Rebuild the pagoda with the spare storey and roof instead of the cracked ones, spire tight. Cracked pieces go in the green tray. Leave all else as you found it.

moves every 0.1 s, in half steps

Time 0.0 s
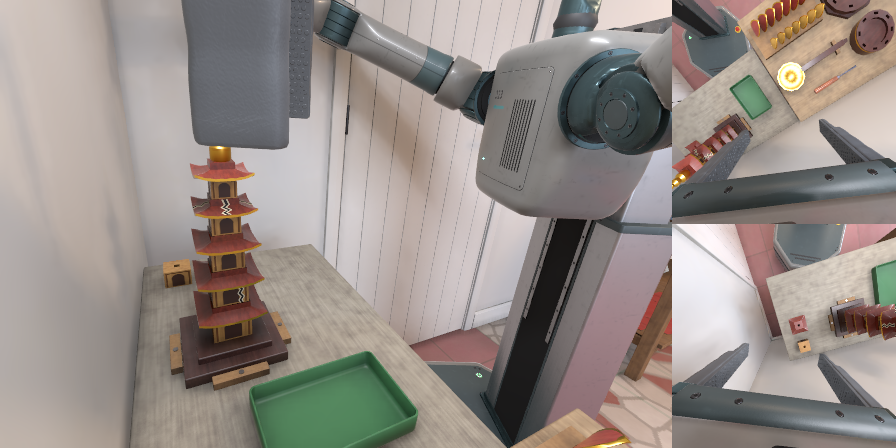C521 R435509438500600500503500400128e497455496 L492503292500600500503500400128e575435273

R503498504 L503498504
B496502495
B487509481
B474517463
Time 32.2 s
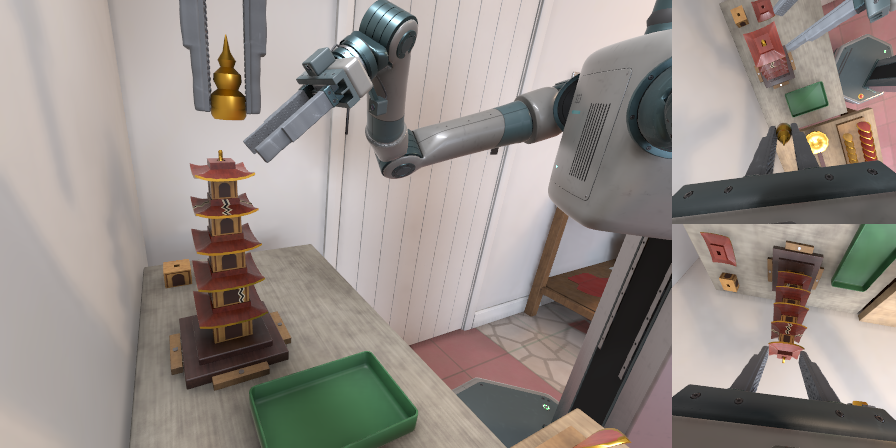C521 R469519369432565466546500411056e539529456 L478504321500600500597500525026e548439276

R440502462 L527522444
R447508472e493472479 L517512470498504499500
R457510479e491468496
R474506490e492474503
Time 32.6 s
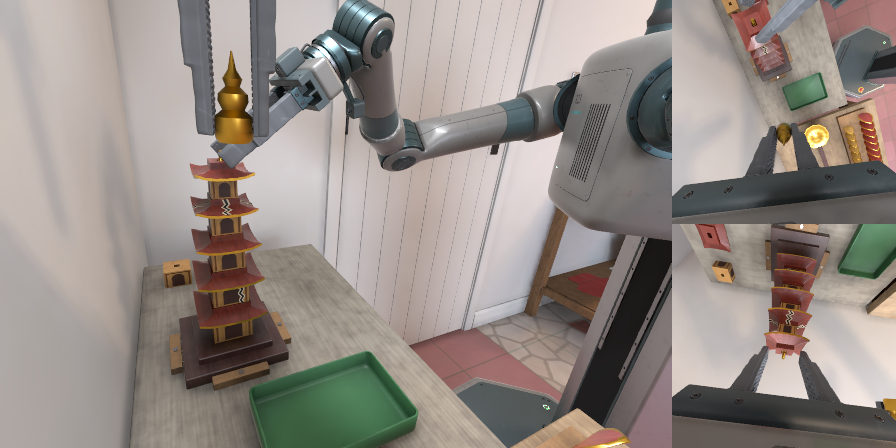C521 R460521363432565466545501411056e537523451 L480507315500600500597500523026e552443270

Re496488503
hold
R502498501
hold
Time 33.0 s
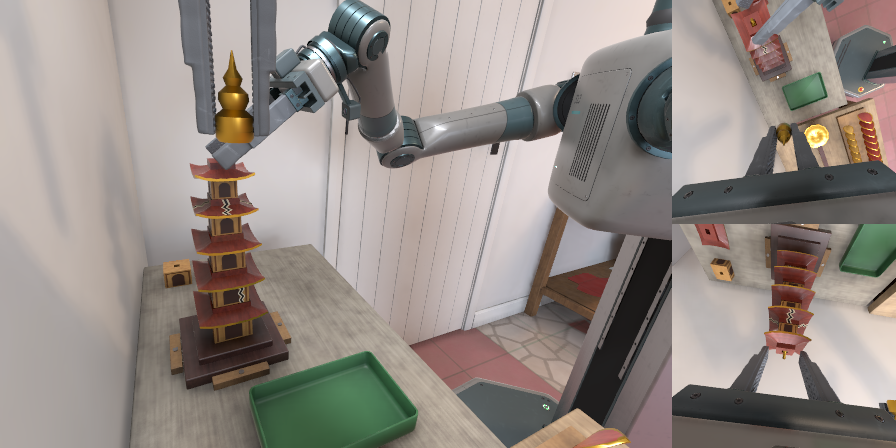C521 R459521363431564466545500411056e537522452 L480507315500600499597500523026e552443270

R502498501500502500460
R504498502500502500460
R504496502500500500460
R504496502500500500490
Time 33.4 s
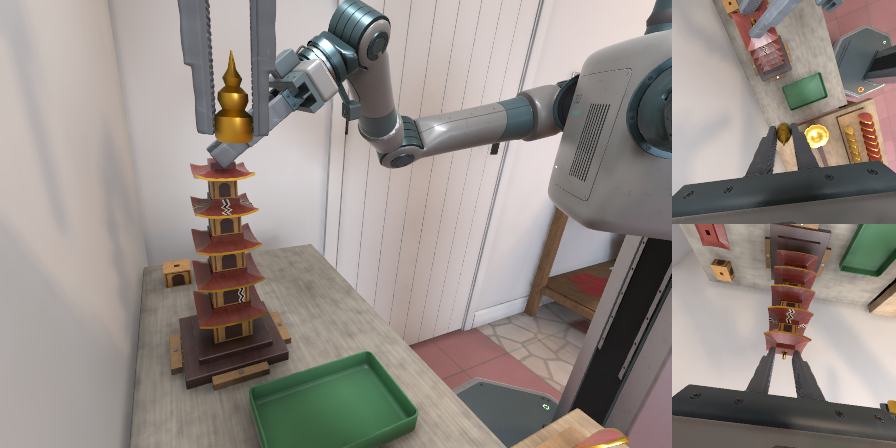C521 R459521363431564466545500410031e537522451 L480507315500600499597500523026e552443270

R501496503498500499490
R502498501500500500490
hold
R504498502
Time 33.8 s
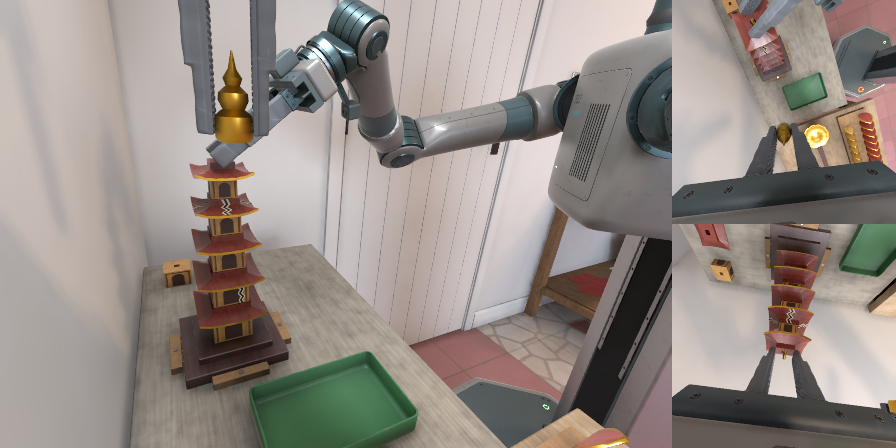C521 R459521363431564466545500410031e537521451 L480507315500600499597500523026e552443270

hold
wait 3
R504476502
R504452502
R504424502e487436500
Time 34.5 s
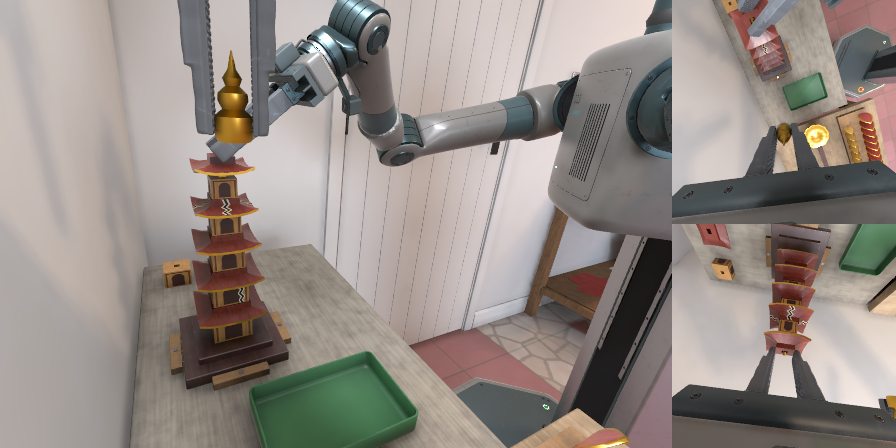C521 R459518363431564466545500411031e536519451 L480507315500600499597500523026e552443270

R510406503e483412507
R530402508e486418511
R557412512e491440518
R585442517e493458532
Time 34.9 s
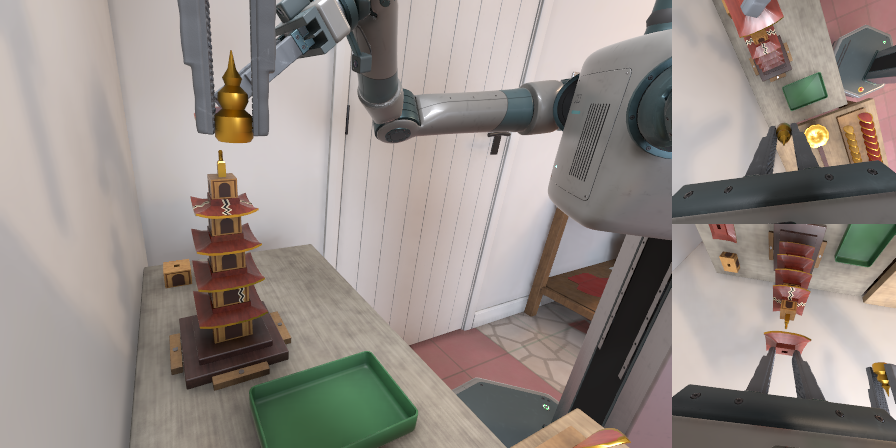C521 R463502364431564466545500410031e534506453 L480507315500600499597500523026e552443270

R605474522e495478542
R613512523e499506544
R611540523e501516549
R598574518e504536542
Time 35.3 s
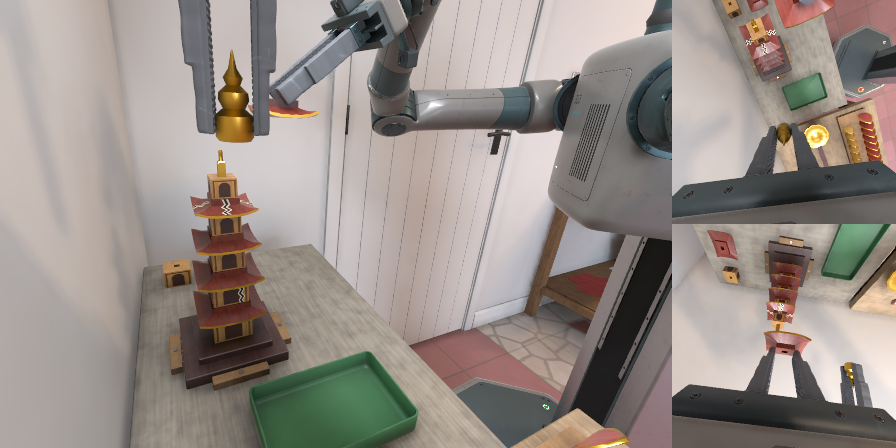C521 R481502367431564466544501410031e533505461 L480507315500600500597500523026e552443270

R581598517e508556539
R562616514e513578528
R548622510e517586524
R536624508e522588524
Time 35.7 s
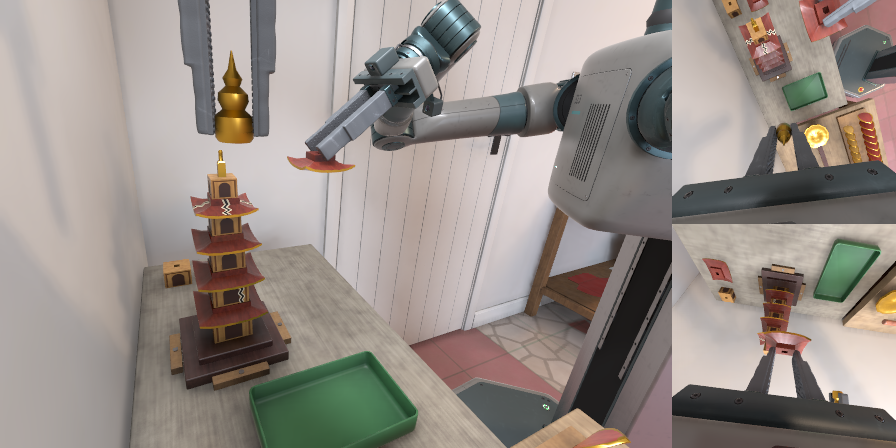C521 R493520369431564466544501410031e535516467 L480507315500600499597500523026e552443270

R530626506500500500500e524588523
R525626508e529588523
R522626506e532586522
R518626504e537588520
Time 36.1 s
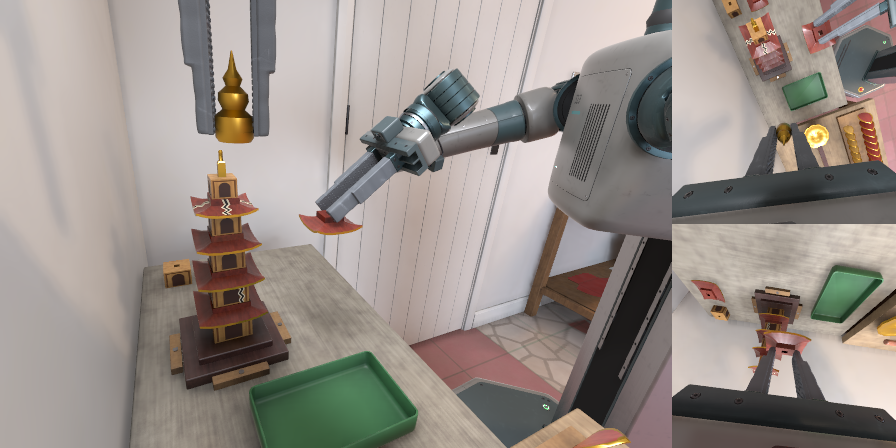C521 R497543370431564466544501410031e540532471 L480507315500600499597500523026e552443270

R513628504e544596515
R512628503e547592514
R509626504500502500500e546582515
R510618503e542568514
